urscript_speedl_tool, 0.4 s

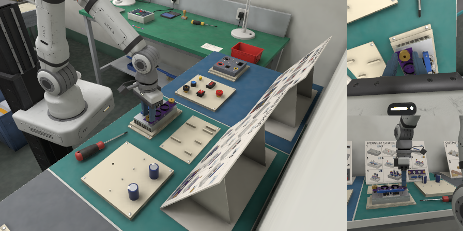R -75 592 694, 0 100 0, -65 -1 76, 31. Camera 671, 2 65 76, 100 -3 0

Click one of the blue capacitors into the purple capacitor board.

speedl(in_tool([0.058, -0.095, -0.036, 0.00, 0.00, -0.46]), a=5)
rq_move(153)
